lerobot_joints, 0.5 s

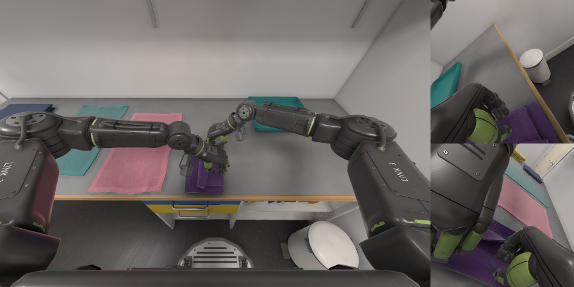R joints 82 26 -95 82 105 -48 -35, 511 -6 856, 0 1 -100, 15 99 1, 14, tips 15 32 125, 21 61 125, 4 62 125, -13 62 122, -28 64 110. L joints 88 34 -104 113 86 -40 -7, 382 -5 863, 0 -1 -100, -10 100 -1, 14, tips 15 -32 124, 21 -61 126, 4 -61 125, -12 -62 122, -28 -63 109. Torso joints 382. Base. Head 0 49. Camera 102 0 1348, 66 0 -75, 0 -100 0
{"right_j1.pos": 82.4, "right_j2.pos": 26.3, "right_j3.pos": -94.8, "right_j4.pos": 81.9, "right_j5.pos": 104.7, "right_j6.pos": -48.1, "right_j7.pos": -34.6, "right_grip.pos": 15, "right_thumb_x.pos": 14.7, "right_thumb_y.pos": 32.2, "right_thumb_z.pos": 124.5, "right_index_x.pos": 20.7, "right_index_y.pos": 61.0, "right_index_z.pos": 125.3, "right_middle_x.pos": 3.9, "right_middle_y.pos": 61.6, "right_middle_z.pos": 125.5, "right_ring_x.pos": -12.5, "right_ring_y.pos": 62.1, "right_ring_z.pos": 121.9, "right_little_x.pos": -28.1, "right_little_y.pos": 63.7, "right_little_z.pos": 109.6, "left_j1.pos": 88.1, "left_j2.pos": 33.7, "left_j3.pos": -103.6, "left_j4.pos": 112.7, "left_j5.pos": 86.4, "left_j6.pos": -39.8, "left_j7.pos": -6.5, "left_grip.pos": 15, "left_thumb_x.pos": 14.8, "left_thumb_y.pos": -32.2, "left_thumb_z.pos": 124.3, "left_index_x.pos": 21.3, "left_index_y.pos": -61.1, "left_index_z.pos": 125.7, "left_middle_x.pos": 4.1, "left_middle_y.pos": -61.5, "left_middle_z.pos": 125.4, "left_ring_x.pos": -12.3, "left_ring_y.pos": -61.6, "left_ring_z.pos": 121.6, "left_little_x.pos": -27.6, "left_little_y.pos": -63.4, "left_little_z.pos": 109.1, "t1.pos": 381.8, "forward.pos": 0.0, "left.pos": 0.0, "turn_left.pos": 0.0, "pan.pos": 0.0, "tilt.pos": 48.7}

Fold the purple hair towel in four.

{"right_j1.pos": 79.8, "right_j2.pos": 25.5, "right_j3.pos": -95.1, "right_j4.pos": 80.5, "right_j5.pos": 103.3, "right_j6.pos": -46.3, "right_j7.pos": -35.6, "right_grip.pos": 14, "right_thumb_x.pos": 14.9, "right_thumb_y.pos": 32.3, "right_thumb_z.pos": 124.5, "right_index_x.pos": 20.7, "right_index_y.pos": 60.6, "right_index_z.pos": 125.2, "right_middle_x.pos": 3.9, "right_middle_y.pos": 61.3, "right_middle_z.pos": 124.7, "right_ring_x.pos": -12.6, "right_ring_y.pos": 62.0, "right_ring_z.pos": 121.9, "right_little_x.pos": -28.0, "right_little_y.pos": 63.6, "right_little_z.pos": 109.5, "left_j1.pos": 85.6, "left_j2.pos": 34.4, "left_j3.pos": -104.6, "left_j4.pos": 111.8, "left_j5.pos": 84.7, "left_j6.pos": -38.3, "left_j7.pos": -8.1, "left_grip.pos": 15, "left_thumb_x.pos": 14.8, "left_thumb_y.pos": -31.2, "left_thumb_z.pos": 124.3, "left_index_x.pos": 21.5, "left_index_y.pos": -61.5, "left_index_z.pos": 124.9, "left_middle_x.pos": 4.1, "left_middle_y.pos": -61.6, "left_middle_z.pos": 125.3, "left_ring_x.pos": -12.3, "left_ring_y.pos": -62.1, "left_ring_z.pos": 121.7, "left_little_x.pos": -27.6, "left_little_y.pos": -64.1, "left_little_z.pos": 109.2, "t1.pos": 381.8, "forward.pos": 0.1, "left.pos": 0.0, "turn_left.pos": 0.0, "pan.pos": 0.0, "tilt.pos": 48.7}
